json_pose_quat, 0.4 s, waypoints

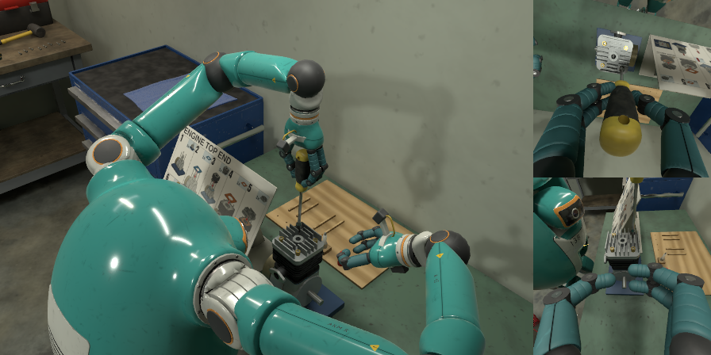R 319 -217 288, -7 83 -56, 100 7 -1, 16, tips 0 -17 129, 12 16 130, -12 16 131. L 341 -50 373, 2 0 -100, -14 99 0, 19, tips 0 19 144, 12 -17 146, -12 -17 146. Base. Camera -285 -659 1017, 52 61 -60, 76 -65 0
{"right": {"position": [0.319, -0.217, 0.288], "rotation": [0.348, -0.603, -0.644, -0.316], "gripper": 0.016, "thumb": [0.000, -0.017, 0.129], "index": [0.012, 0.016, 0.130], "middle": [-0.012, 0.016, 0.131]}, "left": {"position": [0.341, -0.050, 0.373], "rotation": [0.009, -0.069, 0.998, 0.001], "gripper": 0.019, "thumb": [0.000, 0.019, 0.144], "index": [0.012, -0.017, 0.146], "middle": [-0.012, -0.017, 0.146]}, "base": [0.000, 0.000, 0.000]}

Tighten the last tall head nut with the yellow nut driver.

{"right": {"thumb": [0.000, -0.018, 0.129], "middle": [-0.012, 0.016, 0.130]}, "left": {"position": [0.341, -0.050, 0.372], "rotation": [0.009, -0.173, 0.985, 0.002], "gripper": 0.006, "thumb": [0.000, 0.020, 0.144], "index": [0.012, -0.018, 0.146], "middle": [-0.012, -0.018, 0.146]}}
